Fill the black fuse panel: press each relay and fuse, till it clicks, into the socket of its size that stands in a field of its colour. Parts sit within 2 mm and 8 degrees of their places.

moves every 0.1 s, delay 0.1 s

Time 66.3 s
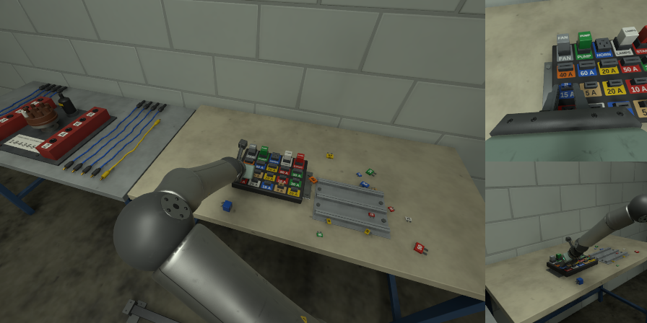C545 R502659400522570568595500470027e471567287

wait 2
R503493499499499500500
R507486497498497500500e513482500
R517486494495492501500e538461510
R527489492492488502500e555452517
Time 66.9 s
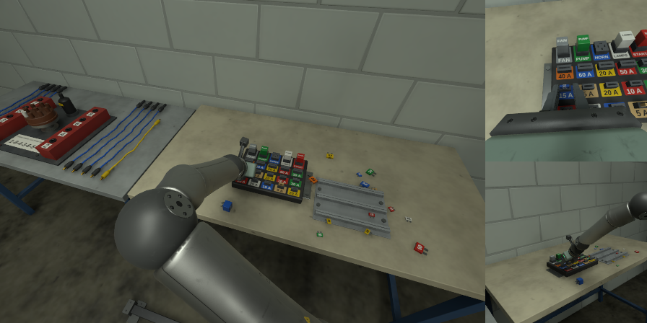C545 R505656399519572567596499474027e479558289

R540490489489484502500e558458517
R551492483485478502500e559467517
R559495481483474500500
R562497481482473498500
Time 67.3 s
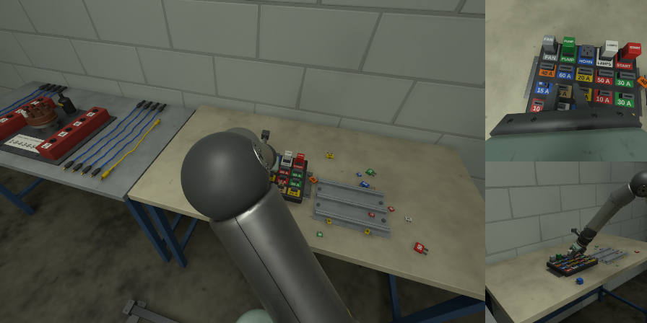C545 R524652393500584555600499501027e503544296

R562499480481473497500
R564500480482474495500
R564500481483474493500e525512527
R561501482484474491500e521515527
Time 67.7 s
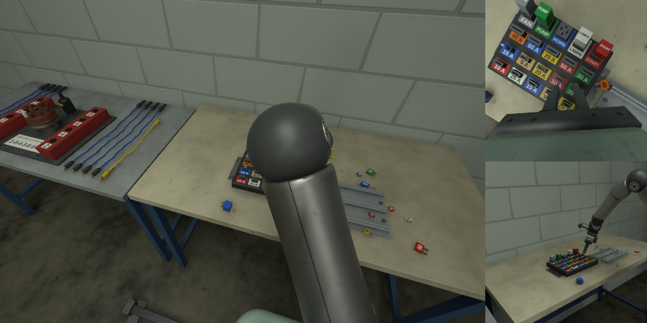C545 R548651385489594531593499537027e515544304

R561502483485474490500e521516525
R562502482486474489500e520516522
R561502483487474487500
R561503484489474485500
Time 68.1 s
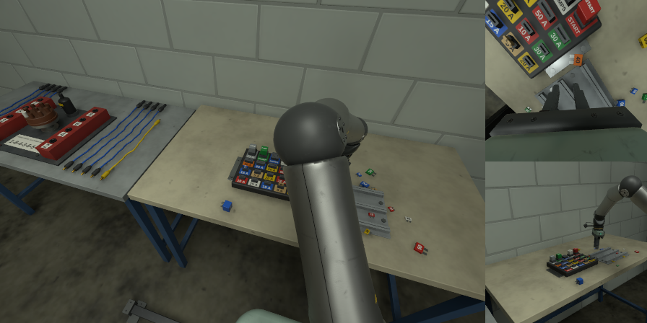C545 R579652376498600502567500574027e526552316

R561504484491474484500
R561504484492474483500
R559505484494474483500
R559507483495474482500
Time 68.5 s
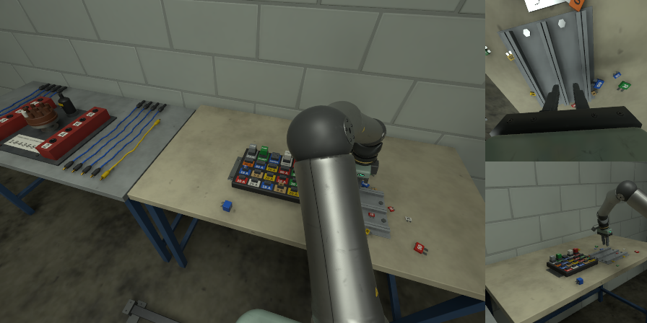C545 R603653369520598492537500593027e530555320

R556508484497475483500
R550509487499477484500
R540511489501482487500
R527513493501487491500
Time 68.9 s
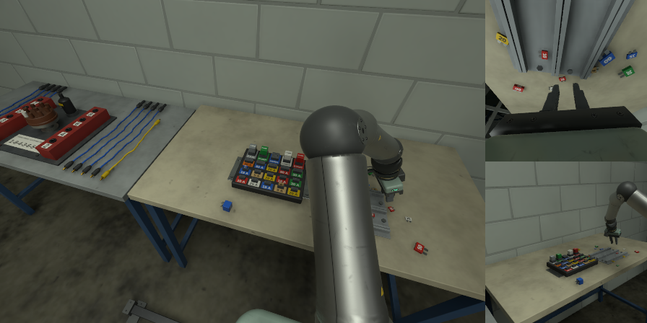C545 R627657362546589500500501600027e536556321

R515510496501493495500
R505505499501497497500
hold
R499500500
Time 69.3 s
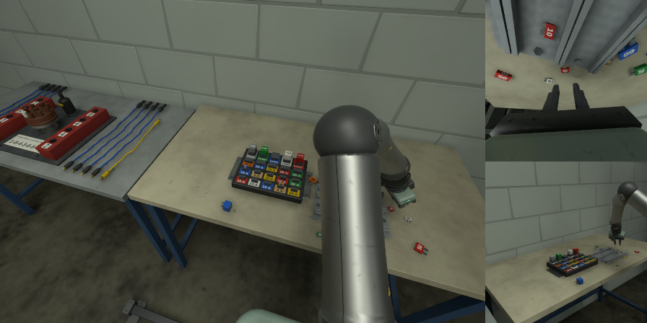C545 R635661360553584507486500599027e541556321

hold
R500504500501500497500
R500511500501499492500
R499515500502498488500
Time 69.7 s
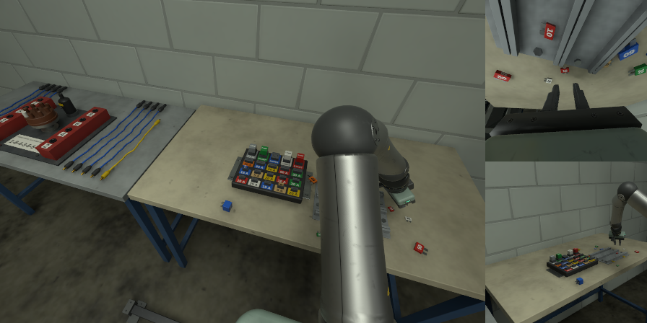C545 R635661360555583508487500599027e540557322

R499516500503498486500
R499514500502499489500
R499512500
R500509499500500499500
